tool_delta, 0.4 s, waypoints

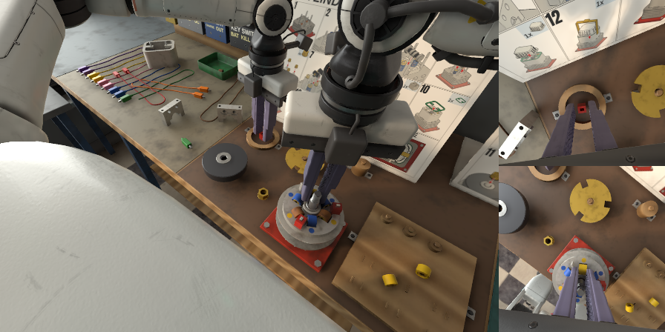R 104 309 199, 0 100 0, 99 0 -16, 13. L 33 381 423, 0 100 0, 63 0 -77, 24. Base. Camera 1253, 0 77 64, 100 0 0

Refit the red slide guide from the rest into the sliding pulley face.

R500500500500500500515 L500500500500500500486 B500500500
